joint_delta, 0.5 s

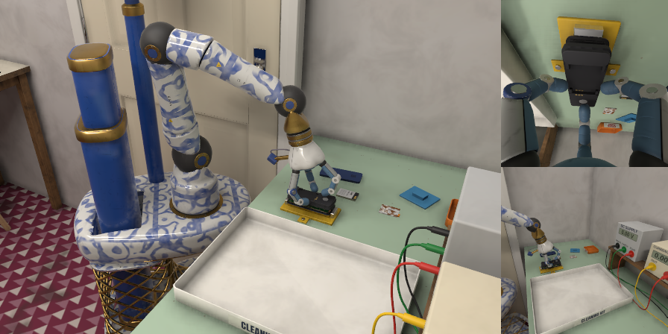R joints -28 -16 -56 127 -26 44 -39, 357 -231 47, 25 -23 -94, 88 45 13, 45, tips 0 -35 135, 28 19 134, -20 12 130. Torso joints 291. Base. Camera 53 -1119 698, 13 84 -52, 99 -16 -1

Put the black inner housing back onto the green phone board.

R510510503522492466522486t500504498i497493498m497501501 B500500500
